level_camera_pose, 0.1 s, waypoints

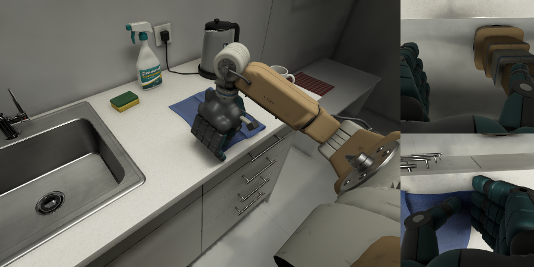R 57 493 480, -6 100 -2, -80 -6 -60, 18, tips 0 -25 180, 43 19 183, 14 19 183, -14 19 183, -43 19 183. L -428 396 -92, 0 100 0, 78 0 63, 156, tips 0 97 180, 43 -93 183, 14 -93 183, -14 -93 183, -43 -93 183. Camera 1433, 0 68 73, 100 0 0
R514623370494600498420494440018t500500500i500500500m500500500r500500500l500500500 L393599227500600500578500563156t500500500i500500500m500500500r500500500l500500500

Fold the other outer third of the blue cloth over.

R515624371493600497420493440006t500505501i500492500m500492500r500492500l500492500
